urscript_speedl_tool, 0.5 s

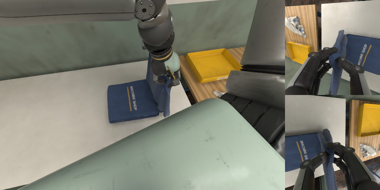R 62 344 470, 29 95 14, 93 -31 19, 5, tips 0 -14 143, 23 -6 144, 0 9 148, -23 -2 145. L 106 341 261, 34 94 7, -92 34 -19, 4, tips 0 13 144, 23 4 143, 0 -9 148, -23 2 145. Base. Head -25 60. Camera 1482, 0 87 50, 100 0 0

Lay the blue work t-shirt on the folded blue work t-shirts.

speedl(in_tool([-0.001, -0.080, 0.019, 0.00, 0.00, 0.00]), a=5) # right
rq_move(254) # right
set_thumb([0.000, 0.000, 0.000]) # right
set_index([0.000, 0.000, 0.000]) # right
set_middle([0.000, 0.000, 0.000]) # right
set_ring([0.000, 0.000, 0.000]) # right
speedl(in_tool([0.000, 0.079, 0.017, 0.00, 0.00, 0.00]), a=5) # left
rq_move(255) # left
set_thumb([0.000, 0.000, 0.000]) # left
set_index([0.000, 0.000, 0.000]) # left
set_middle([0.000, 0.000, 0.000]) # left
set_ring([0.000, 0.000, 0.000]) # left
set_base([0.000, 0.000, 0.000])
set_head([0.00, 0.00])
